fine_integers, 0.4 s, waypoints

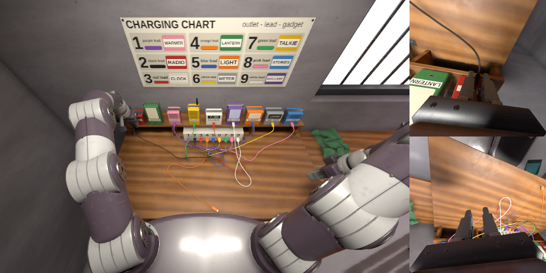R 297 -419 1028, 23 21 -95, -48 87 7, 25. L 614 370 959, 28 0 -96, 0 100 0, 21. Base. Head 0 52. Camera 18 0 1622, 61 0 -79, 0 -100 0
29695,-41861,102765,-6965,27660,2147,2475,61413,37033,95937,-16,28533,-56,2067,0,0,0,-20,9078

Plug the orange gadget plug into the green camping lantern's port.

29626,-41872,102782,-6964,27649,2145,2475,51407,30861,99816,5172,26162,2071,2940,5,-1,0,-24,9074
